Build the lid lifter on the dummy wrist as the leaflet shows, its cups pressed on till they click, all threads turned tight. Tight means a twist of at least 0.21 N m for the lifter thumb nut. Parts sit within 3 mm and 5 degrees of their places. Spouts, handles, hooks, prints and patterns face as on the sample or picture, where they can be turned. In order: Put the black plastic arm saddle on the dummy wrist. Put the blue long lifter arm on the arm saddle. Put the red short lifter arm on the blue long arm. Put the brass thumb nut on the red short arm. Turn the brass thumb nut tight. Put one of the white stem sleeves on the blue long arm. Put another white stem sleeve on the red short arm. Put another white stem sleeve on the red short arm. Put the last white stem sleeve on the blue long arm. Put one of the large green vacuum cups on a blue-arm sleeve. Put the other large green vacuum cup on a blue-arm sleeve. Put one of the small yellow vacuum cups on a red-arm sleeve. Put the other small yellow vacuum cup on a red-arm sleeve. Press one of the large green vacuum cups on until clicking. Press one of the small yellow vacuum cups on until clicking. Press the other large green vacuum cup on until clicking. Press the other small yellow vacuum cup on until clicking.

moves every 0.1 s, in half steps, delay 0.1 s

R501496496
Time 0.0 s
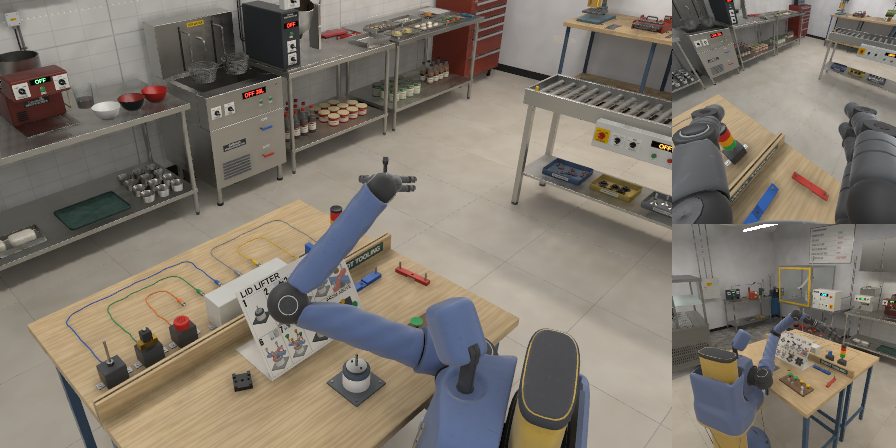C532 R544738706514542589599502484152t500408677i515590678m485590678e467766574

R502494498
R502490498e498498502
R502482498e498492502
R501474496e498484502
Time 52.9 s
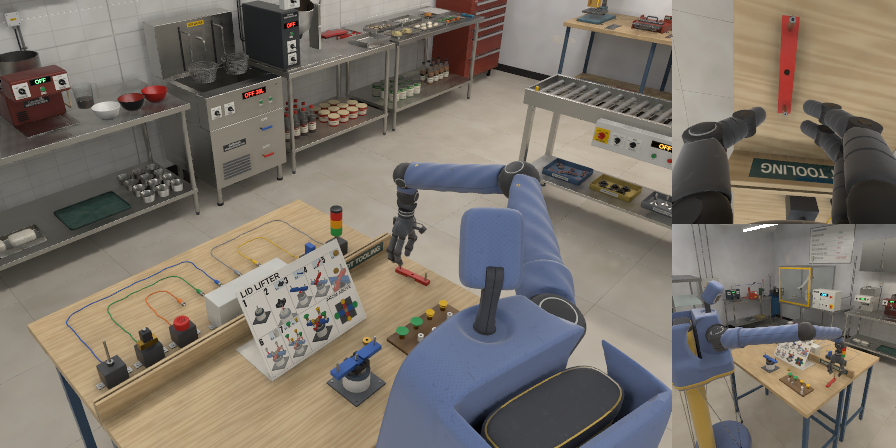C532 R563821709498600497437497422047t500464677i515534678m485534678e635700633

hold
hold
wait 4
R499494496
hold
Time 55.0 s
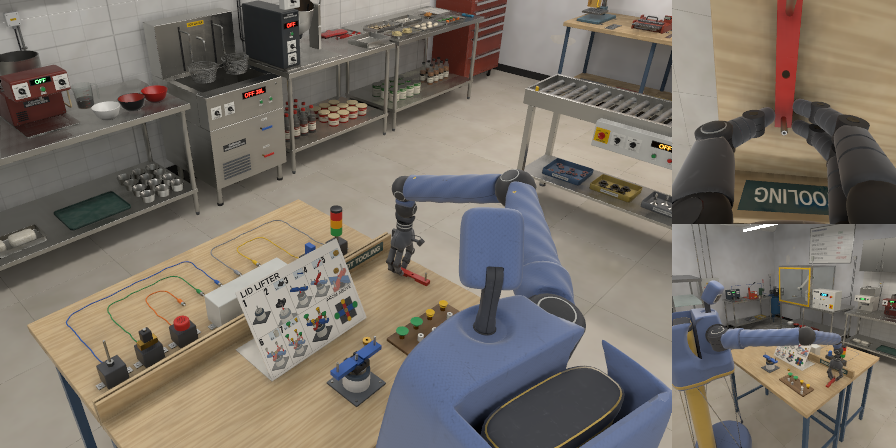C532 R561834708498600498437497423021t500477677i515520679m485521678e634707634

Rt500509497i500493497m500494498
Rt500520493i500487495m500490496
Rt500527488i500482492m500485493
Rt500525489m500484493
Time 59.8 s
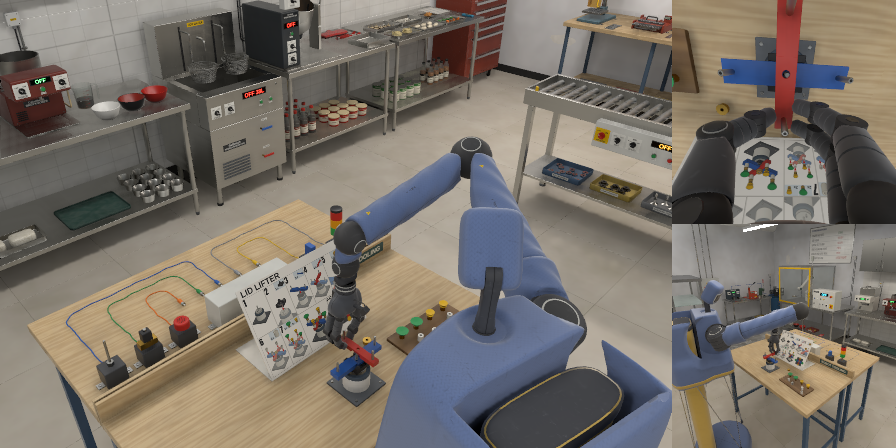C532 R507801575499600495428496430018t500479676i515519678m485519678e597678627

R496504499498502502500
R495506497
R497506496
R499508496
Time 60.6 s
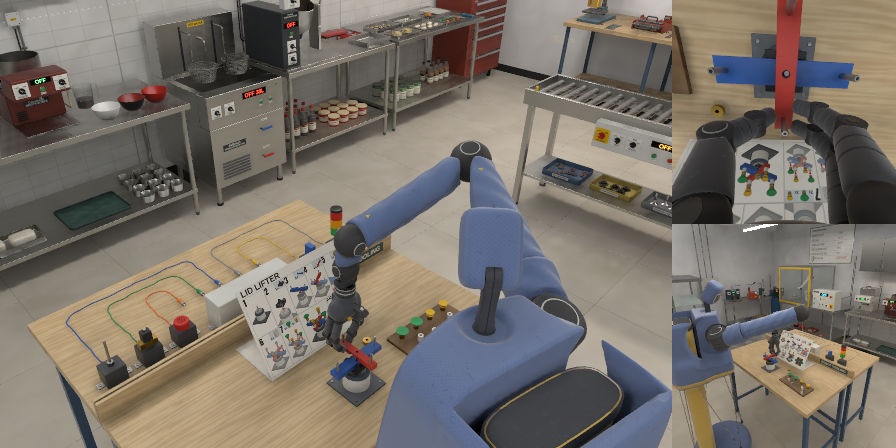C532 R506805576498600495428495431018t500479676i515519678m485519678e597681628

R499508496
R499508496
R500508498
R500508498
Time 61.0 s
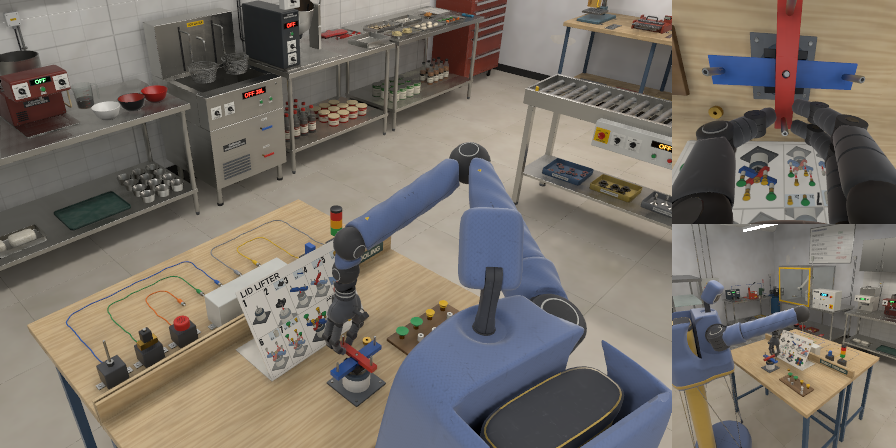C532 R506808575498600495428495431018t500479676i515519678m485519678e596683629

R499508496
R499508496
R499508496
R498506498
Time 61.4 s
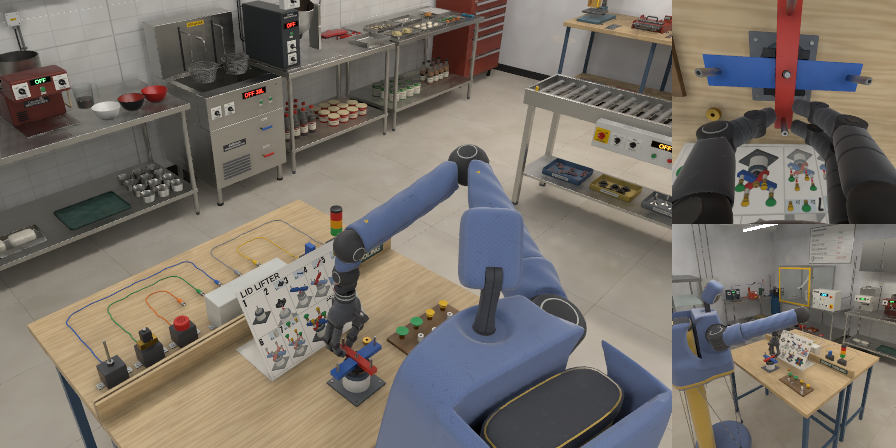C532 R506810575498600495428495431018t500479676i515519678m485519678e595685629

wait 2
R499496496
hold
Rt500515494i500487495m500489496
Rt500504499i500497499m500497499
R500496498t500499500i500501500m500501500
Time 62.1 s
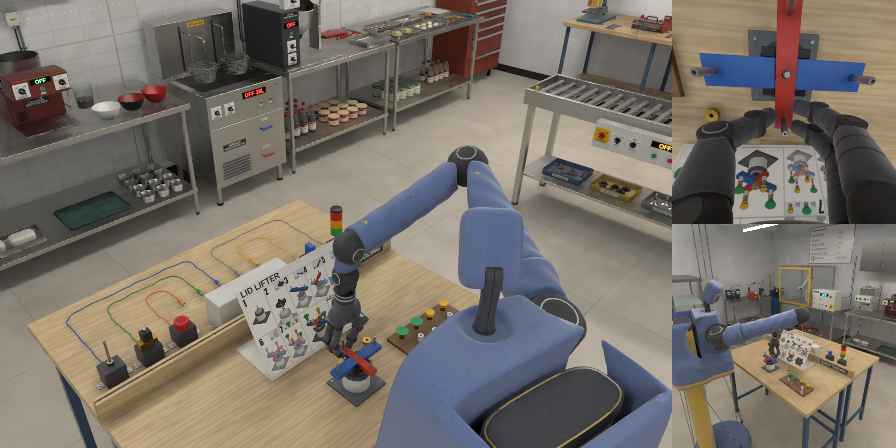C532 R506811575498600495428495431018t500479676i515519678m485520678e595685629

R500494498t500498500i500502500m500502500
R499488496t500497500i500503500m500503500
R499476496500498500500t500495500i500507500m500505500
R502462498502492502500t500487500i500514500m500512500e513472494
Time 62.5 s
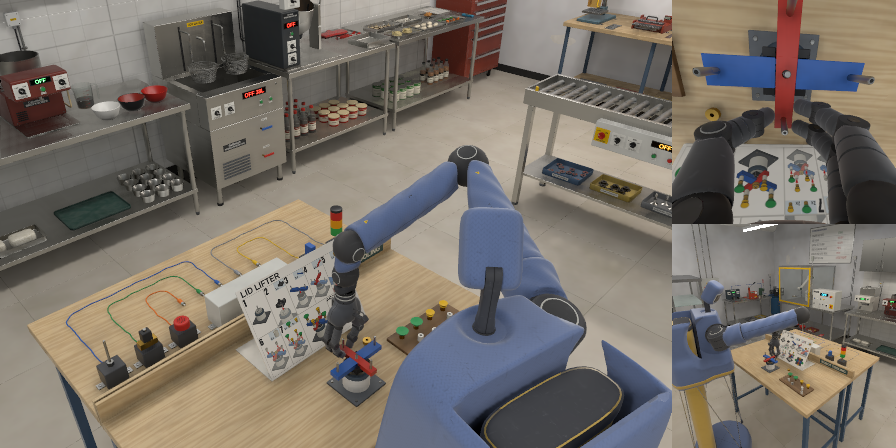C532 R506809575498600495428495431024t500475677i515522678m485522678e596684629

R507448503509480507500t500489500i500512500m500511500e527458492
R513442508516468514500e545456493
R524446521526456520500t500498500m500504500e566460495
R533456531532450521500e579468498
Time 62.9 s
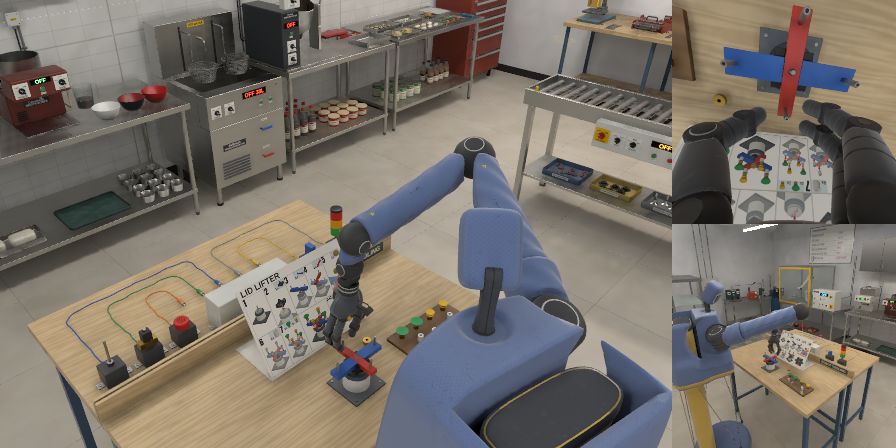C532 R508799577491600502441497419047t500464677i515534679m485533678e604674627

R541474538535446517500e581484501
R541488542536444510500e576500504
R540498546533440501500e572508505
R540504548529438489500
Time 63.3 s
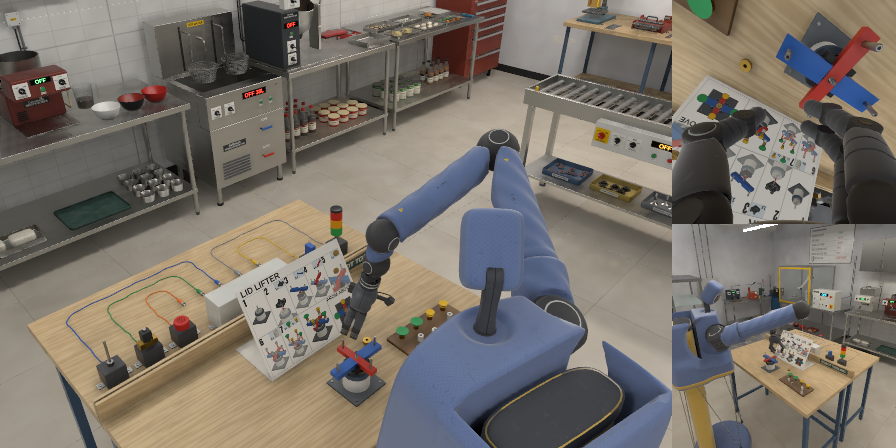C532 R516794587476595519478514404048t500464677i515535678m485534678e619672627

R535508551524438484500
R528510550521438482500
R520518551521438480500e541520504
R512526553519436479500e529520503
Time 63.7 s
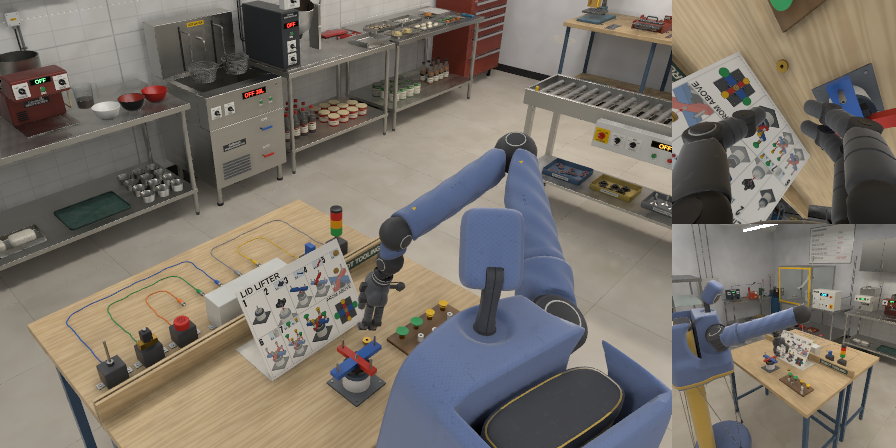C532 R523797598476594524525530408048t500464677i515535678m485534678e630676628

R507538545512436476500e517526507
R506546536501438471500e504530510
R502554526491442469500e485528510
R501556520485448470500
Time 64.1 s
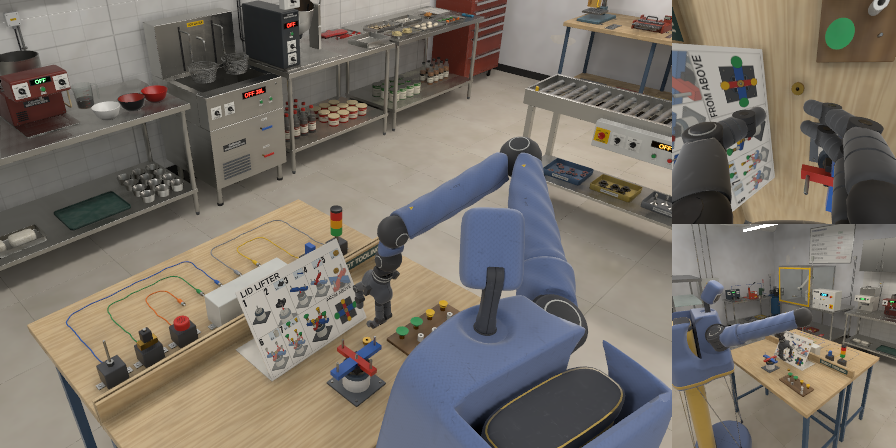C532 R525806608484597519568525431048t500464677i515535678m485534678e629680629

R498552514481454473500
R499550506482460477500
R498546502485468482500
R500540500490474487500
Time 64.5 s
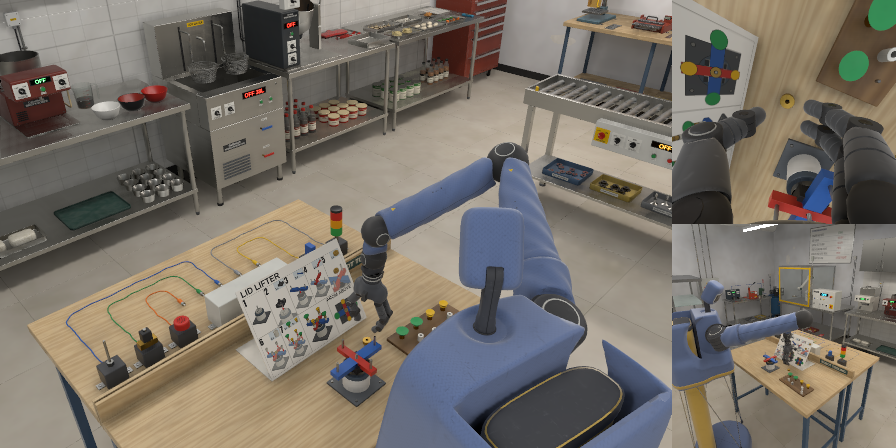C532 R525818610499600503590502456048t500464677i515535678m485534678e620686631

R500532500495484495500
R500522498498492498500
R499510496500496500500
hold
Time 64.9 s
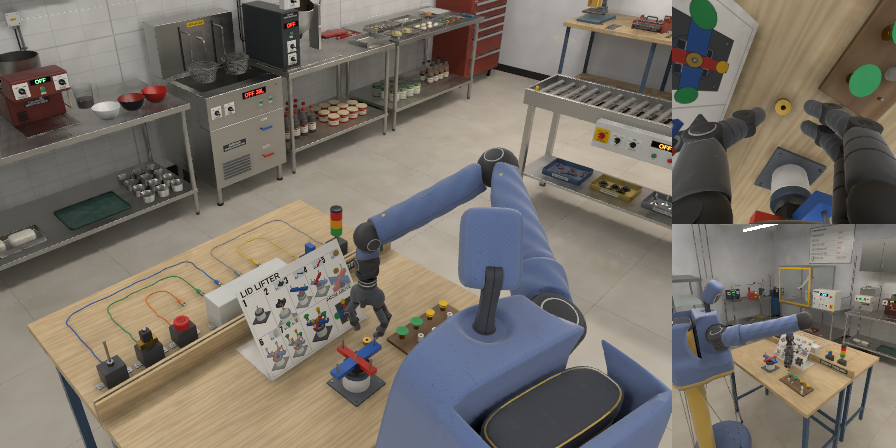C532 R526824611503600498594497466048t500464677i515535678m485534678e617689632

hold
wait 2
R500498498
Re498498498
R500498498
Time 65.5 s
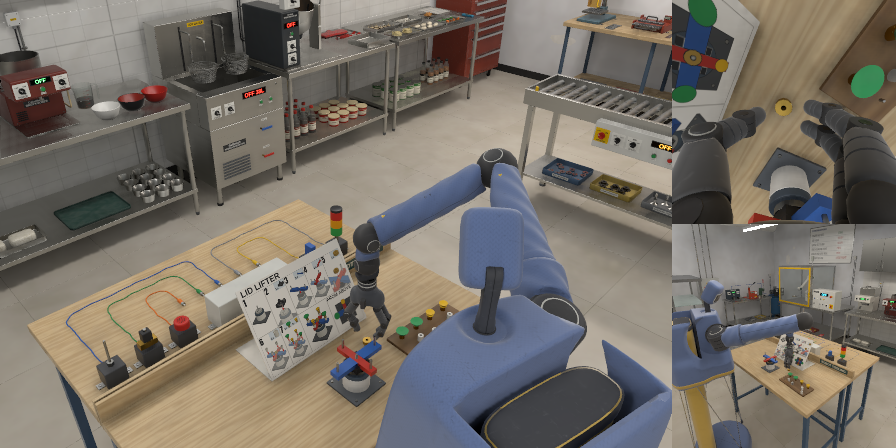C532 R525825611502600499594497466048t500464677i515535678m485534678e617688632

R500498498
hold
hold
hold
R497506496t500505500i500494500m500495500
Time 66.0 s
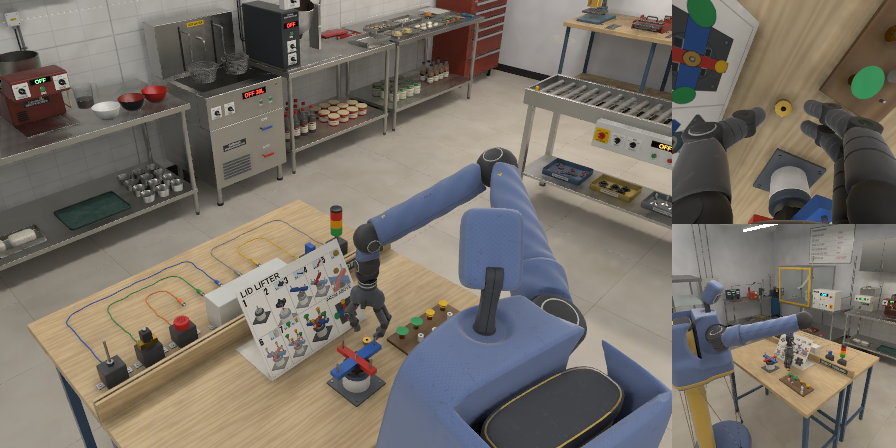C532 R526825611502600499594497466048t500464677i515535678m485534678e617688632

R497518494
R497530494t500505500i500494500
R497534494t500505500i500494500m500495500
R499530496t500505500i500494500m500495500
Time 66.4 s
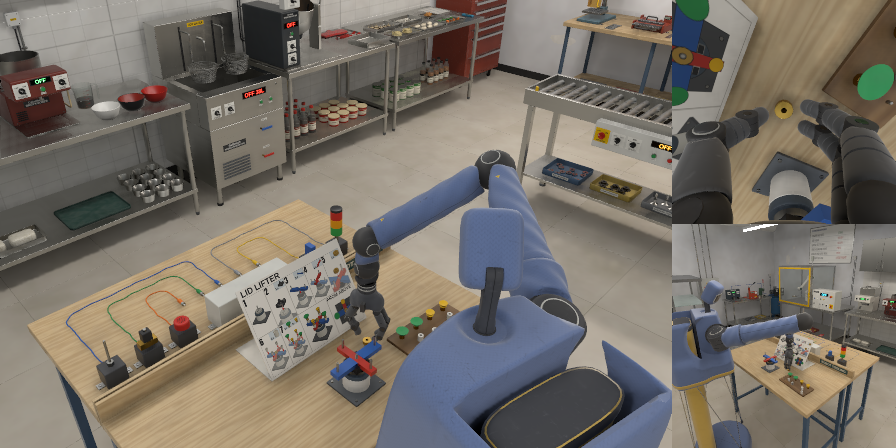C532 R525830610503600499594497466038t500469677i515529678m485530678e615692633

R501522496t500505500i500494500
R502512498t500505500i500494500m500495500
R499506496t500505500i500494500m500495500
R499502496t500505500i500494499
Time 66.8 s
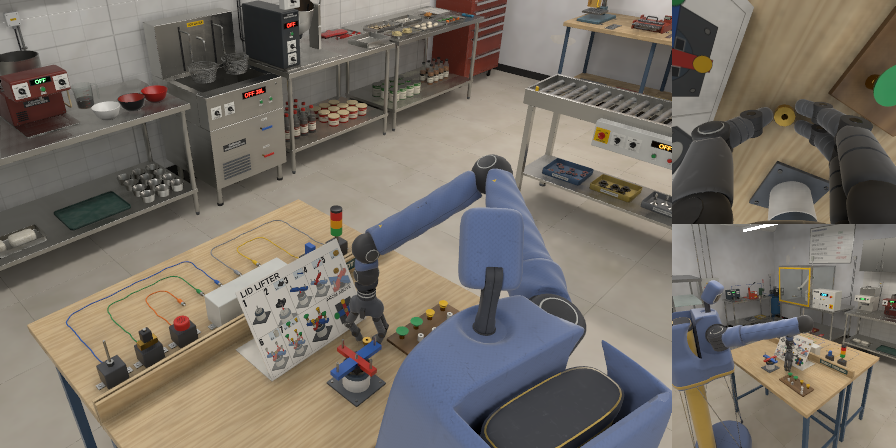C532 R525834610502600499594497466026t500475677i515522679m485524678e615695633

Rt500505500i500494499m500495500
Rt500499500i500499499m500495500
Rt500502499i500498499m500499499
Rt500506498i500496499m500497499
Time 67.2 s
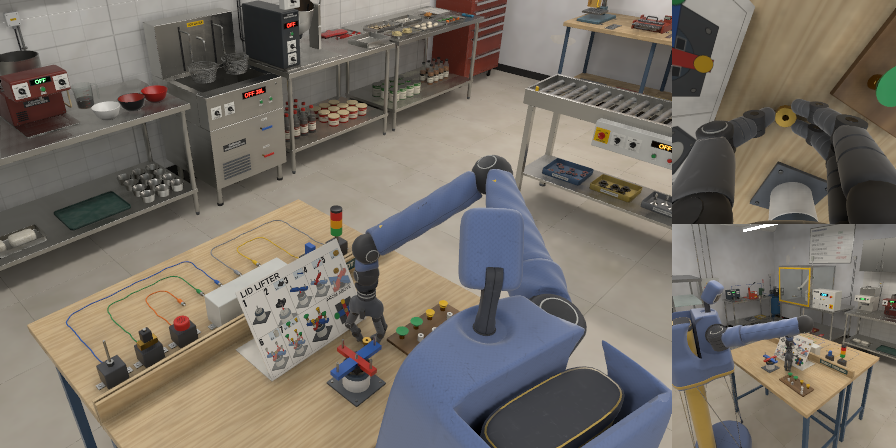C532 R525834610502600499594498466020t500477677i515519678m485520678e615695633

Rt500510497i500494498m500496498
Rt500511496i500493498m500494498
Rt500510497
R501498496i500493498
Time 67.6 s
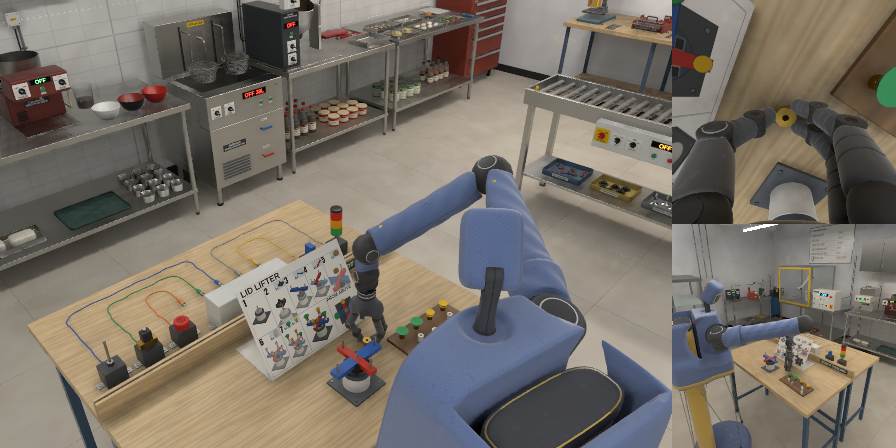C532 R525834610502600499594498466018t500479676i515518678m485520678e615695633

R501484496m500493498
R501468496502496500500
R498450490507482505500e515466494
R497440482511466508500e519456491
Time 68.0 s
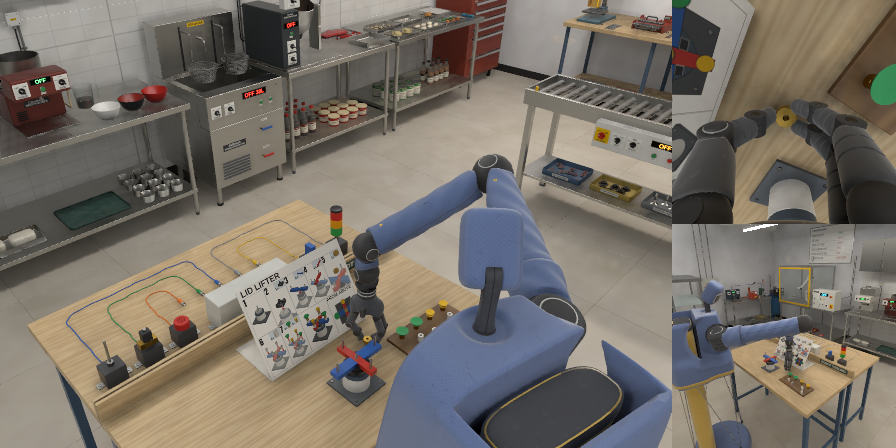C532 R525831610502600500595498468017t500479676i515518678m485520678e616691632

R495440470520454513500e523456490
R494444462527446516500e525462490
R493450455529438514500e519466491
R490456453526436510500e509472491
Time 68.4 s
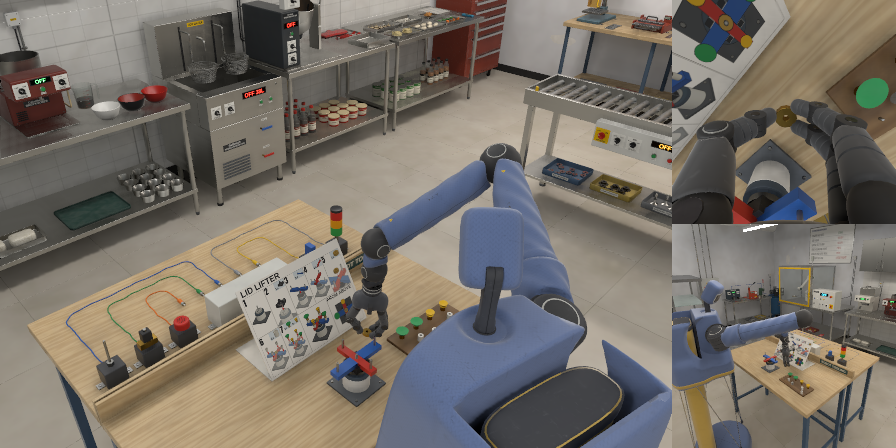C532 R524819604489598514599510504017t500479676i515518678m485520678e620681630

R488460453523434502500e496472490
R488462451517432495500e488474490
R488466451515434490500e484474490
R488468451512432488500e482474489
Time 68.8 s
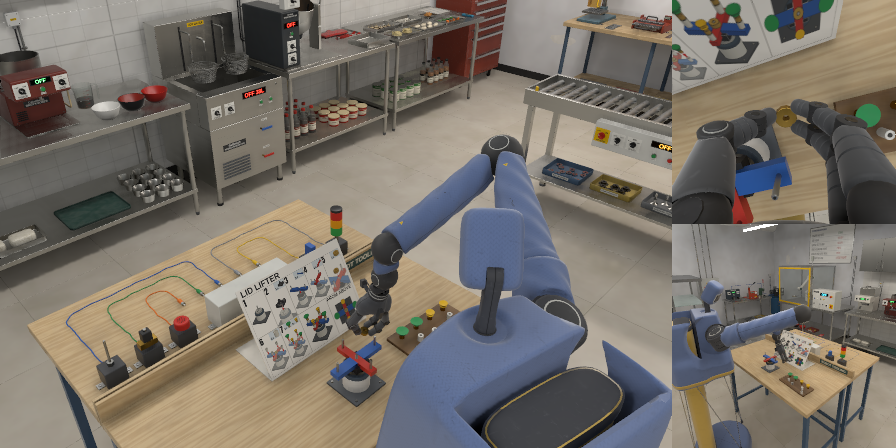C532 R522811595480596521585507552017t500479676i515518678m485520678e616674628

R488468449512432486500
R488468447512432486500
R488470447510432484500
R488470449505434481500e473470486
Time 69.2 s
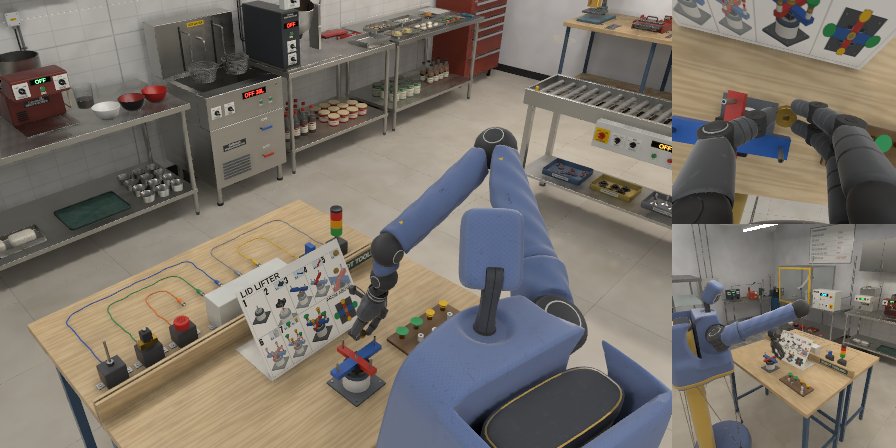C532 R519805585479596520550493586017t500479676i515518678m485520678e610668625

R488468447498436476500e469466483
R488470447494440473500e465470483
R488474447490444473500e463476484
R488480451488454476500
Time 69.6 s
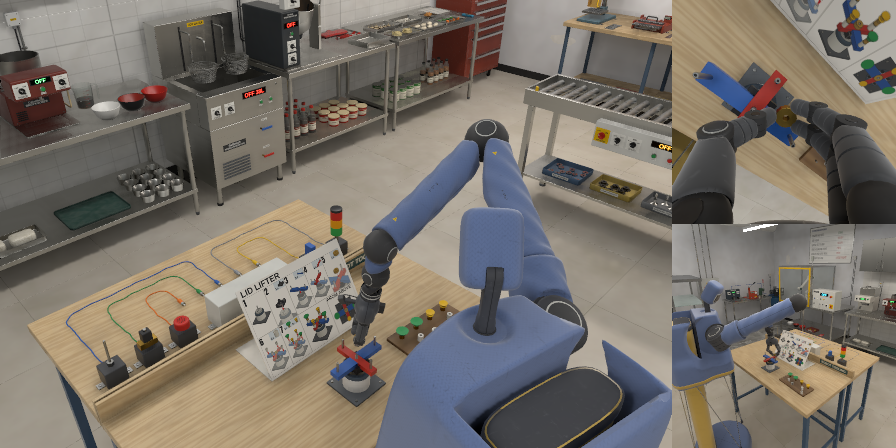C532 R517799574489599510504490599017t500479676i515518678m485520678e601660621

R491492455491462481500
R492504461494470487500
R496514472495480493500
R497518484497488496500
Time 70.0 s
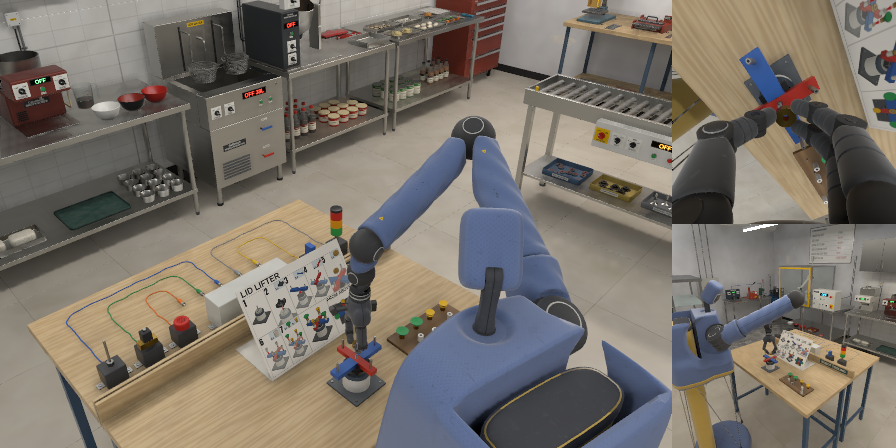C532 R515798565499600503477497597017t500479676i515518678m485520678e592660619

hold
R499502496
hold
hold
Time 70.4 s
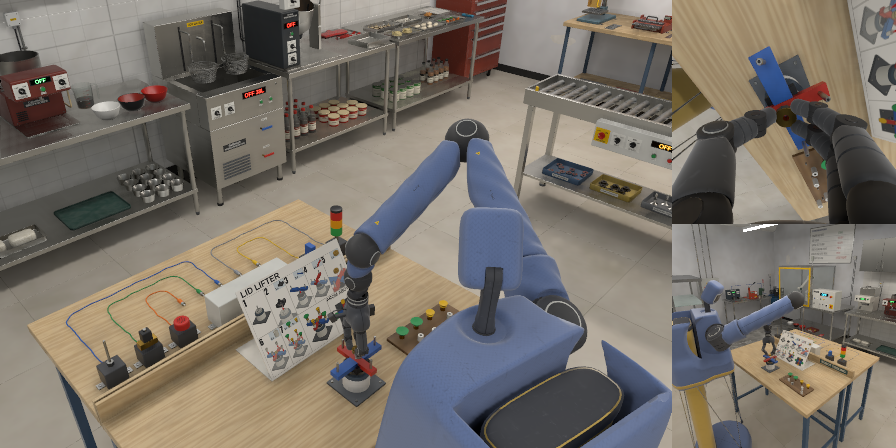C532 R515801564500600502474498596017t500479676i515518678m485520678e590661619

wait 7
R500500498
R500504500502500500500
R500508500
R500508498
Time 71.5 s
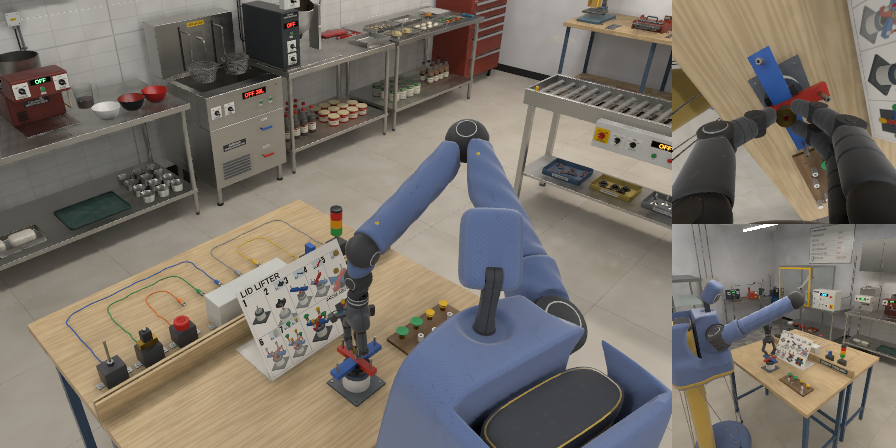C532 R515802565500600503474497596017t500479676i515518678m485520678e590662619

R500506498
R500506498
R499508496
R499508496
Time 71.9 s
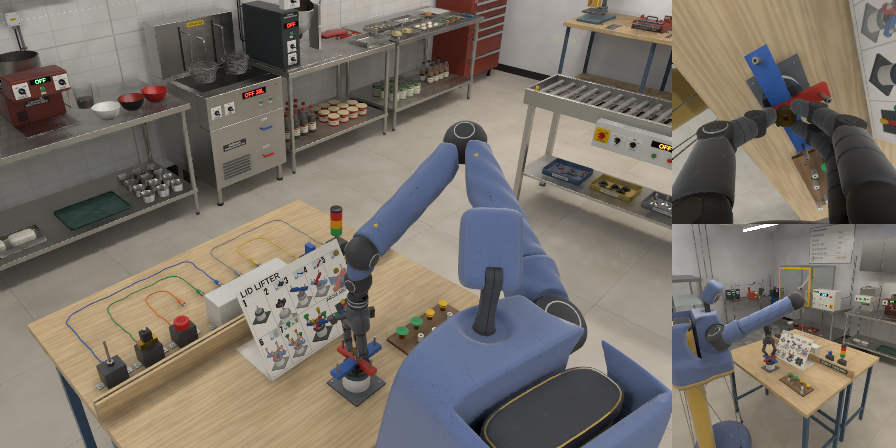C532 R515804565500600503474497596017t500479676i515518678m485520678e589663620

R500508498
R500508498
R499506496e496502499
Re498500498
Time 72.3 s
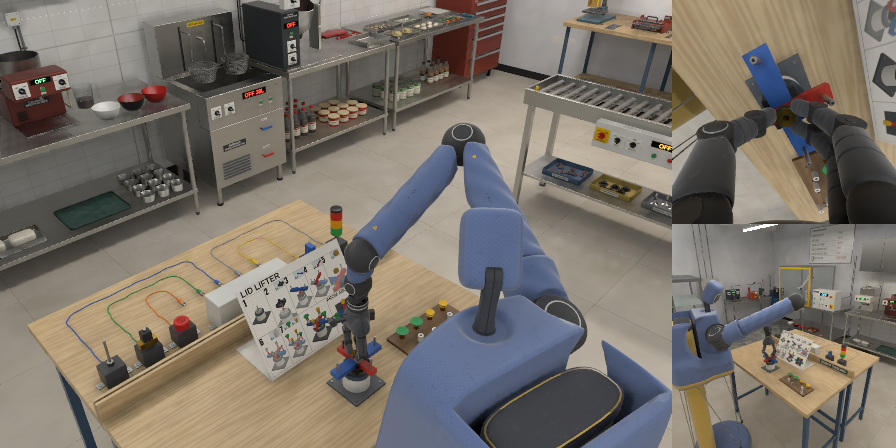C532 R515806565500600503474497596017t500479676i515517678m485520678e588664620

R499498496
hold
hold
hold
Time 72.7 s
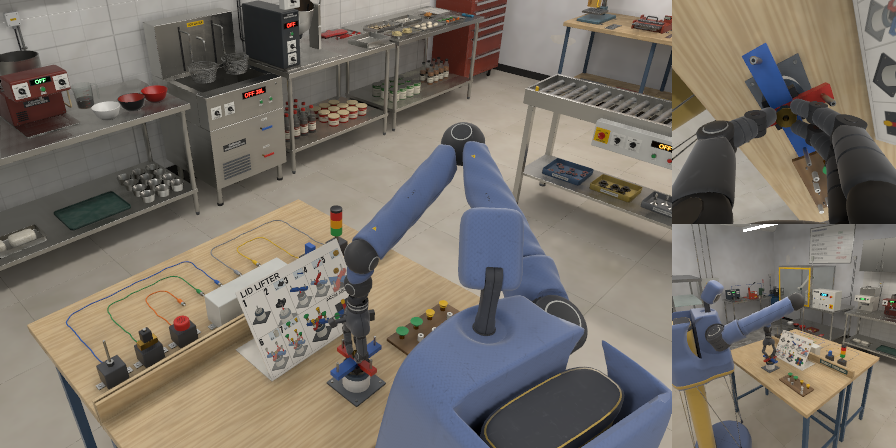C532 R515806565500600503474497596017t500479676i515517678m485520678e588664620

hold
hold
R498498498502518500500t500511496i500492497m500491497
R498498498502542500500t500519492i500485494m500484494
R497498496500568500500t500525488i500481492m500480491
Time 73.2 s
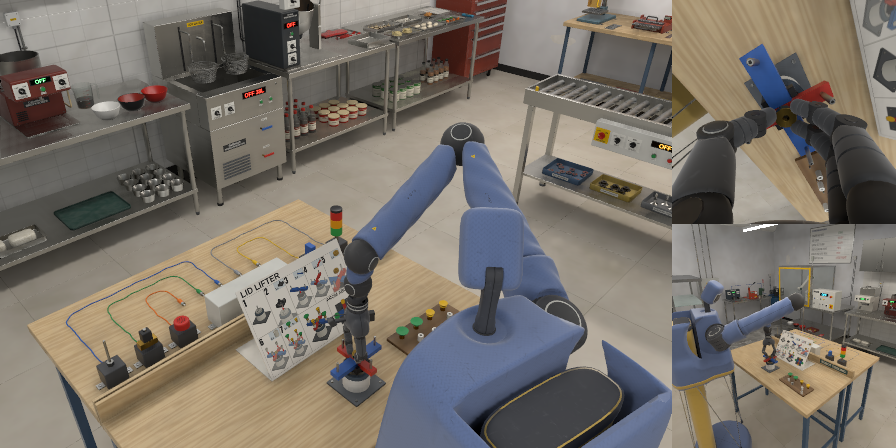C532 R515806565500600503488497599017t500479676i515517678m485520678e587664620

R496498499500584500500
R496498499500592500500i500480492m500479492
R498498498500594500500i500481492e505516507
R498498498500596502500
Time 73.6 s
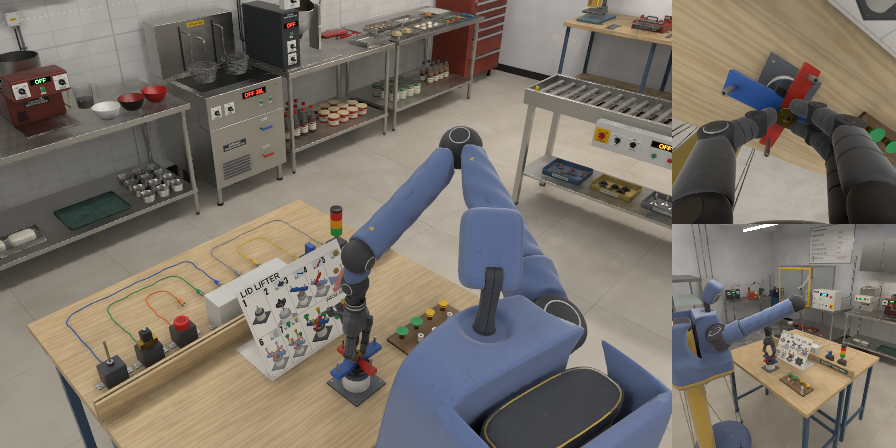C532 R515806565503600502550497587015t500480676i515517677m485519677e587668621

R498498498502596502500
R498498500500596500500e509516509
R498498500500594500500
R500498500500596500500
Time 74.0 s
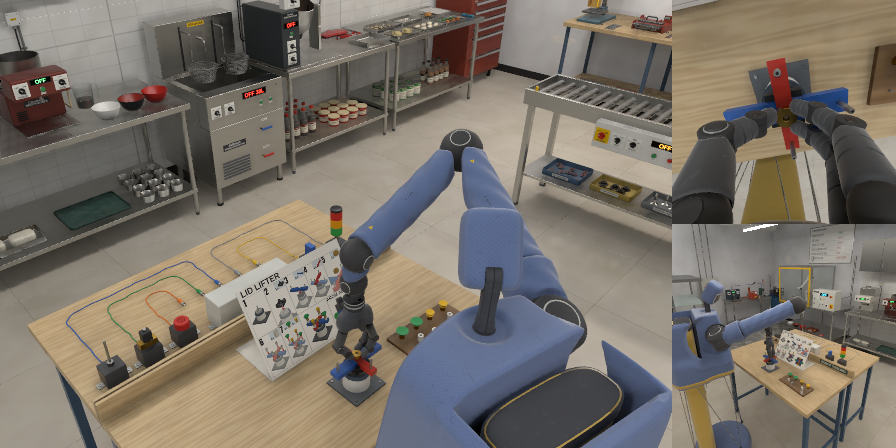C532 R515806566504600500594496534015t500480676i515517677m485520677e588670623

R500498500502594502500e516518512
R500498500502594502500
R500498498500596500500e518516509
R500498500500596500500
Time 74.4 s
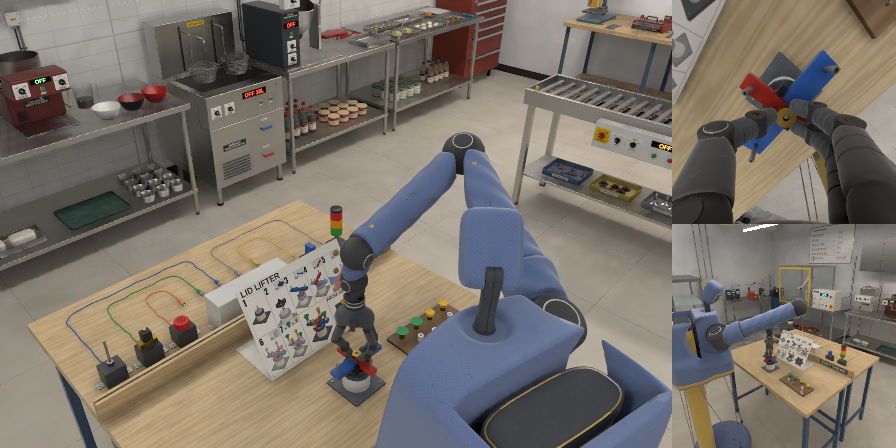C532 R515806566503600499594496466015t500480676i515517677m485520677e591674625

R500498498500594502500
R502498498502596502500e520518511
R502498498502596500500
R500498498500594500500
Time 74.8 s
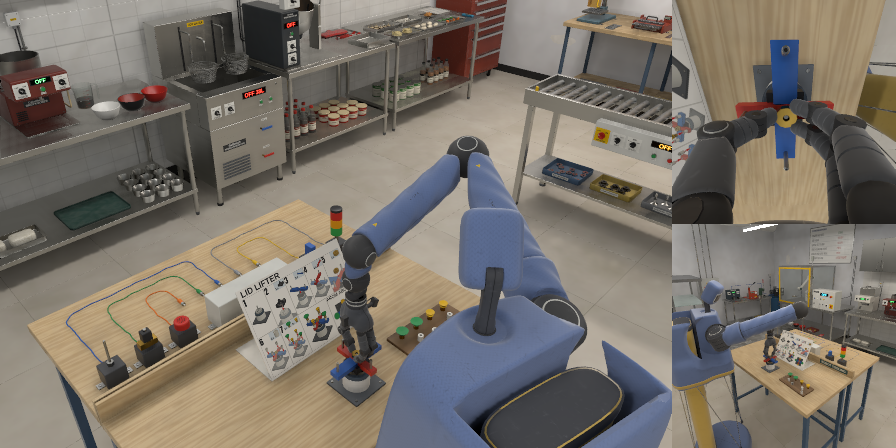C532 R515806566502600498550497414015t500480676i515517677m485519677e594677626

R502498498500594502500e522514509
R502498498502594502500
R501498496502594500500
R499498496500594500500e513516508
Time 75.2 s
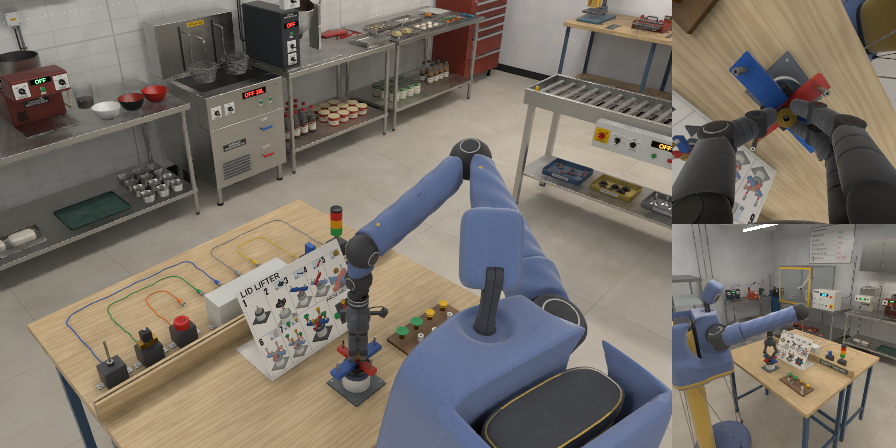C532 R516806566500600498484498401015t500480676i515517677m485519677e596680628

R499498496500596502500
R499498496502596502500e509510505
R499498496502594500500
R499498496500596500500
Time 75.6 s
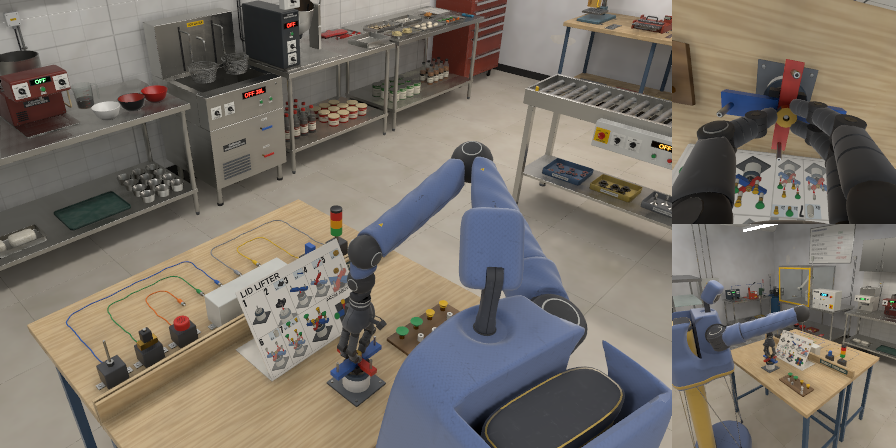C532 R516806566498600499424498435015t500480676i515517677m485519677e597682628

R499498496500596500500e505506503
R499498496502596500500
R497498496502590500500e492504499
R497498496502568500500e495486497
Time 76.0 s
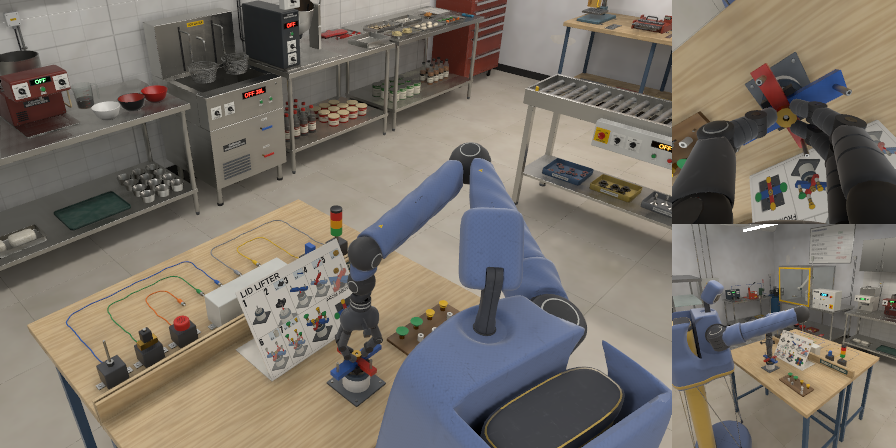C532 R516806565498600501400498497015t500480676i515517677m485519677e596683629

R498498498500542500500e496464488
R498498498500520500500
hold
hold
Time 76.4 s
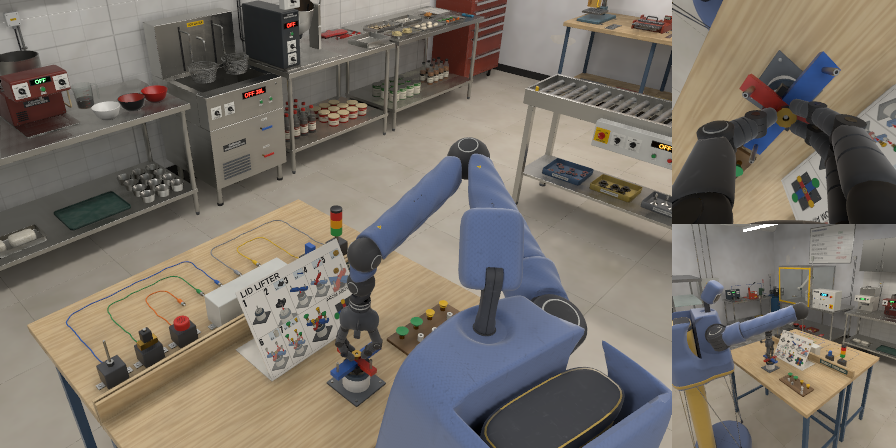C532 R516806565498600501402498517015t500480676i515516677m485519677e594678627

R500496498t500519493i500486495m500484494
R500494498500496500500t500506498i500495498m500495498
R496490499500482500500t500499500i500501500m500501500
R494484499500462500500t500498500i500502500m500502500e508488497
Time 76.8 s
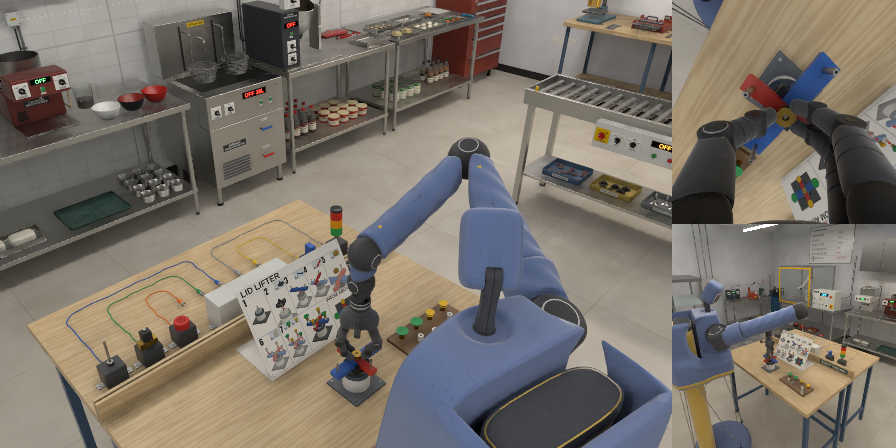C532 R516806565498600501401498512018t500478676i515517678m485520678e595678627

R496480499500436500500t500498499i500503500m500503500e512484496
R498480498500416498500t500498499i500504500m500505500e512484496
R500488498500404498500t500496500i500507500e512486498
R500496498500402500500e508492499
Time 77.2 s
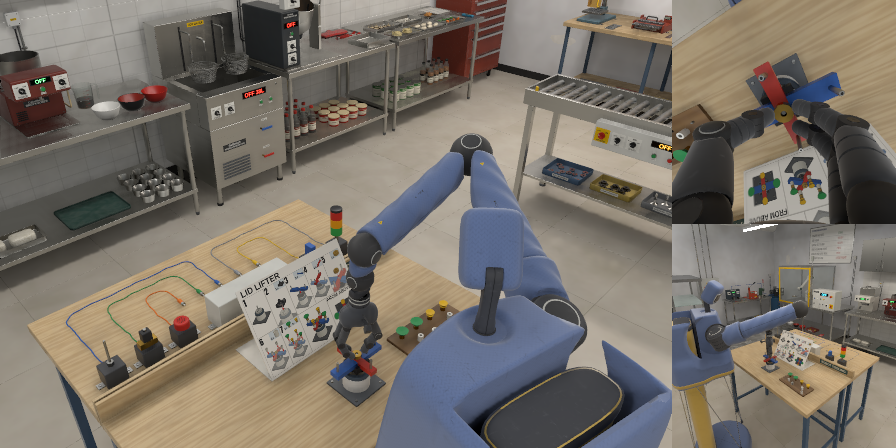C532 R516802565498600499410498457025t500475676i515521678m485524678e596674626

R500498498500402500500m500502500
R500498498500402498500
R500498498500402498500i500501500e499492496
R498498498500402500500
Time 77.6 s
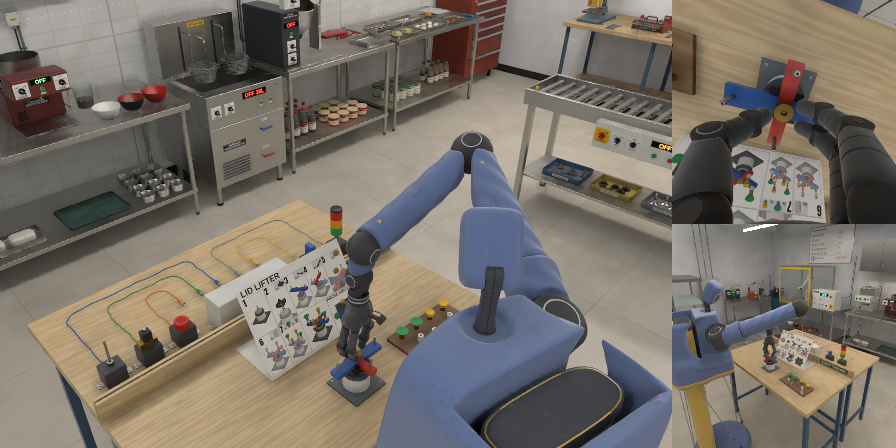C532 R516803566500600498460498408030t500473676i515525678m485526678e595672625

R497498496500402500500e499488496
R499498496500402500500
R500498498500402500500e493490493
R500498498500402498500
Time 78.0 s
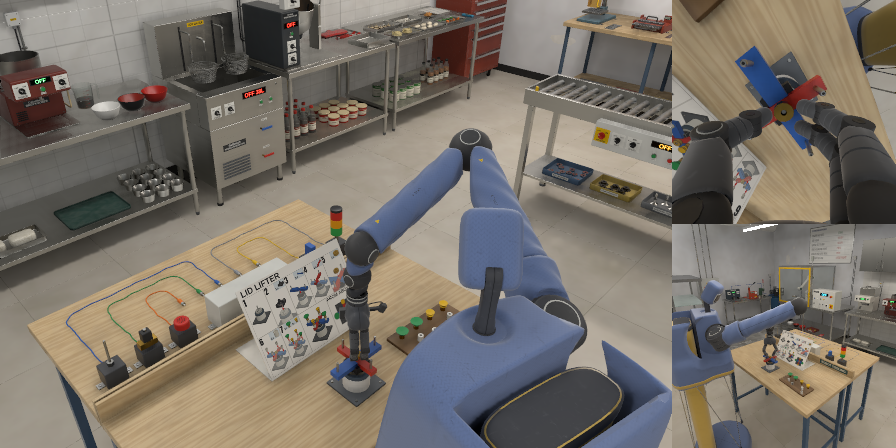C532 R516803566501600497530497405030t500473676i515526678m485526678e594669624

R498496498500402498500e491488493
R497496496500402500500e492486491
R497498496500400500500
R499498496500402500500e493486493
